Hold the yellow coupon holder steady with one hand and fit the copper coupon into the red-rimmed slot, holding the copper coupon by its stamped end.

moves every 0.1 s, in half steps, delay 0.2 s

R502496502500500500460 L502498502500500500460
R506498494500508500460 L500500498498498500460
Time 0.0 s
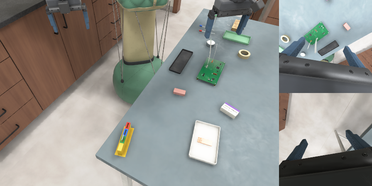C548 R434608430500600500598500518110e331572500 L574602408500600500402500482110e665562496

R513502483500520502460 L498504492496496500460
R520506467500536502460 L497512484496492500500
R527510453500550502466 L495518476494488500460
R531512448500556504500 L492522467490486497464
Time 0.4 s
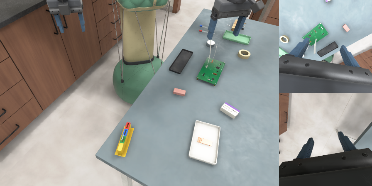C548 R436609427499600500600501507059e332572498 L574603407501600498402500480078e664562495

R533512446500558504500e544496438 L490526461488484497500
R531512446500558502500e543496442 L488528457488482497500
R529514446500558502500e545496445 L488528459488482495500
R531514446498558504500 L488528459488482495500
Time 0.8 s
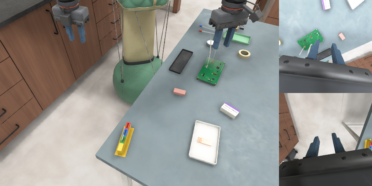C548 R442612414497600502594503465036e339571487 L572609398503600492405500469034e661564492

R531514446498558504500 L488528457488482495500
R531514448500556504500 L490528457490482495500
R529516448500556504500 L488530459490482495500
R529516446500558504500 L490526459488482495500
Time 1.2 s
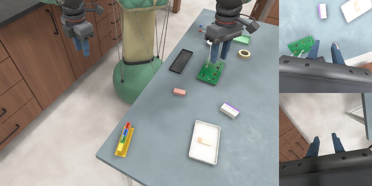C548 R449616402496600503569505428036e348571476 L569616388508599485410501456034e656566487

R531516446500558502500e553500451 L488526457488484493500
R531516446498558504500 L488526457490484493500
R529512444498556506500 L488524457490482493500
R531514442500556504500 L489522455488482493500
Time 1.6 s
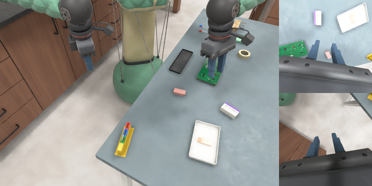C548 R455621389495600506531507405036e358571467 L566623378515597479417501444034e649568481

R531512442500556504500 L489520455490482493500
R532510440498558506500 L489516453490482491500
R530510440498558506500 L489514453490482491500
R530508438498556504500 L487512455490482491500
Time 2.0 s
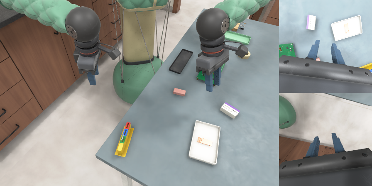C548 R461624375495599509487508401036e369571457 L563628367523594476426501433034e640569474

R532508436498556504500e577506454 L487510453490482491500
R532506436498558506500e581504457 L487510453490480491500
R532506436498558506500e585510457 L489514455491480489500
R530510438498556504500e584512461 L490522459493482490500
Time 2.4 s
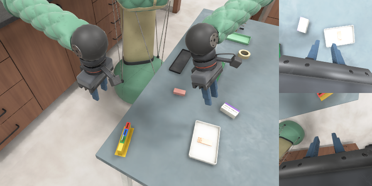C548 R468627360495599511445507417036e382572449 L560632356533591474437500423034e628570467

R530514438498556504500e586512465 L488522459492484492500
R527518442498556504500e586524465 L490532465492484492500e418530469
R527520446498556504500 L492532467493484490500
R525528451500556504500 L492536471495484490500
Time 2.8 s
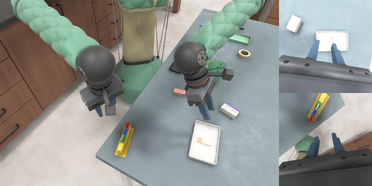C548 R474631345497599513415504448036e397572442 L557638346543587474448500414034e614573461

R525534453500558504500 L491540475494484492500
R525536453500556502500 L495536478494486494500
R525540457500558502500 L497534484496488494500
R518536469500546504500 L499524490498492494500
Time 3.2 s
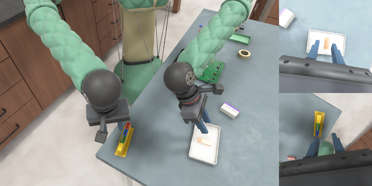C548 R479638334500599514400502490036e411576437 L555647339552582477460500408034e600577457

R513524481498532502500 L496514496498496496500
R509512490498520502500 L498506500
R504506498500512502500 L500502500
R504502500500506500500 L502500502500498500500
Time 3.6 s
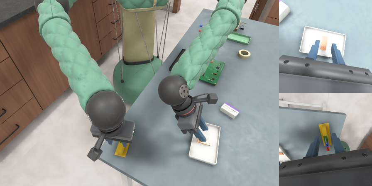C548 R483646327504599514402500522036e423581434 L554652337556580479465500406034e591582455

L502500502
hold
hold
hold
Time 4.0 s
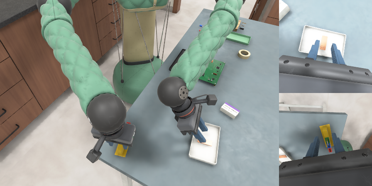C548 R483647326504599514403500525036e425582433 L554653336556580480465500406034e589583455

hold
hold
L502496504
L502494506
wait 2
L502496504
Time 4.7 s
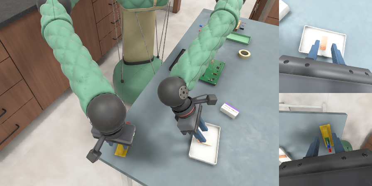C548 R483647326504599514403500525036e424582433 L555653336556580479465500406034e590582455

hold
R502502504 L502500504498500498500
R502518506 L502510504496500494500
R504534508 L500520506495500488500
R504542508 L500524506493500484500
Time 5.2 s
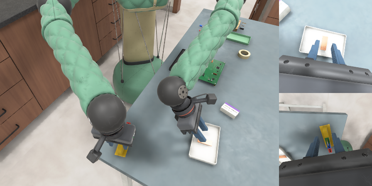C548 R483648326504599514403500525036e424582433 L555653337558579479465500406034e590582455

R502542508 L500524504493500484500
R500530506 L500518504497500490500
R502516504 L500512504
R504508504 L502506504
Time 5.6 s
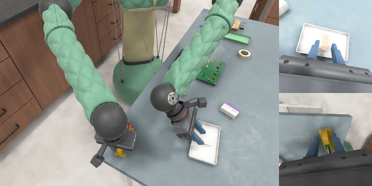C548 R483658327504599514403500525036e424587434 L554659337566571475465500406034e587585455

R502502504 L504504504
L502500504
hold
hold
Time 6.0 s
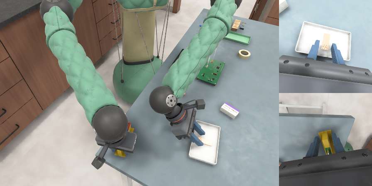C548 R484660327504599514403500525036e425588434 L555661337566571475465500406034e586586454

hold
R502496504498500502464 L502496504500500500466
hold
hold
hold
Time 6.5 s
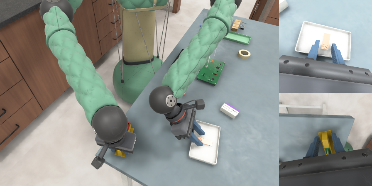C548 R484660327503599513403500525036e424588434 L554661337566571475465500406034e585587454

L502498502
hold
hold
hold
L494478504503500512500
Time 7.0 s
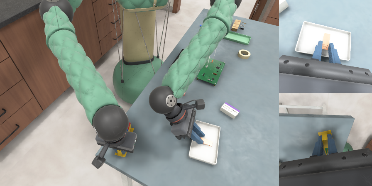C548 R484660327503599513403500525013e424588434 L554661337566571475465500406019e585587454

R502498504 L484458505506500526500
R502498504 L469440508512498539500
L453430511515496549500
R500500504 L441426513517496555500
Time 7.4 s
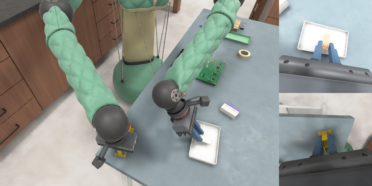C548 R484660327503599513403500525013e424588434 L552655338557579478465499406019e588584455

L433436514517498557500
L421454515517498557500
L415466515517496555500
L409478517517496555500
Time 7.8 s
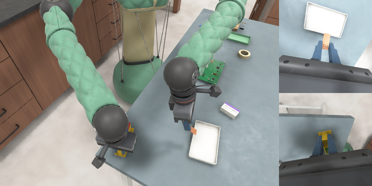C548 R484660327503599513403500525013e424588434 L538641340520598491468497405019e592581455

L405486518517498557500
L407496519517498557500
R502500504500500500500 L405500518517496557500
L403508520517496555500
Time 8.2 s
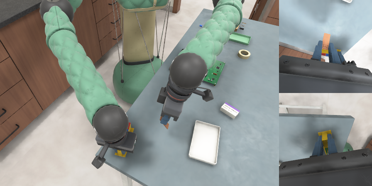C548 R484660327503599513403500525013e425588434 L517637343478598504472498404019e588586455

L413514519515498551500
L429518516514498543500
L449516513510498533500
L471510510505498520500
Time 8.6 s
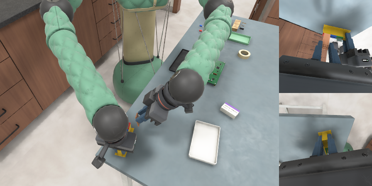C548 R484660327503599513403500525013e425588434 L497640346442580515474499403019e582599455

L485506509501500510500
L496500506500500504500
L498498506500500502500
hold
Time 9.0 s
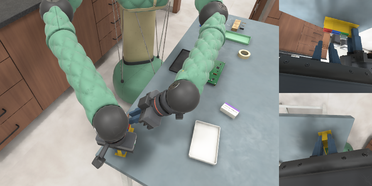C548 R484660327503599513403500525013e425588434 L491642348432572517475500403019e579606456

hold
hold
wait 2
L500500504504500502500
L500504504506500502500
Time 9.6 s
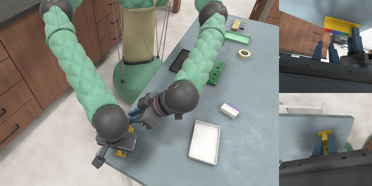C548 R484660327503599513403500525013e425588434 L491643348432571517475500403019e578606456

R500500504 L502504504
L504500504
L504500504
L502500504
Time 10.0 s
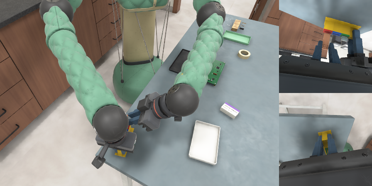C548 R484660327503599513403500525013e425588434 L490644348431570519475502403019e576606456

L502500504
L502502504
L502504506
L502506506
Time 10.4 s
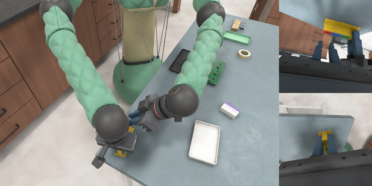C548 R484660327503599513403500525013e424588434 L491645347431570519475502403019e576607456

L502508504
L502508504
L502506506
L502506506
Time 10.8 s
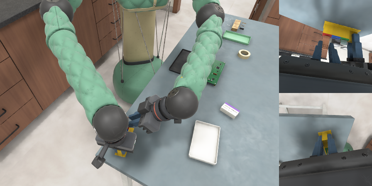C548 R484660327503599513403500525013e424588434 L491647348431570519475502403019e576608456

L502506504
L502508504
L502508506
L502508506
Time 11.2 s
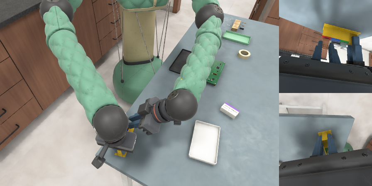C548 R484660327503599513403500525013e425588434 L491649348431570519475502403019e575609456

L502510504
L502510504
L502508506
L502508506
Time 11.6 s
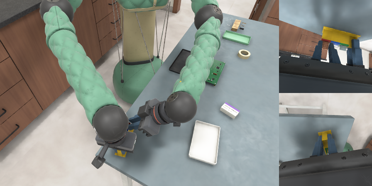C548 R484660327503599513403500525013e425588434 L491652348431570519475502403019e575610457

hold
L502500504
L502498504500500498500
hold
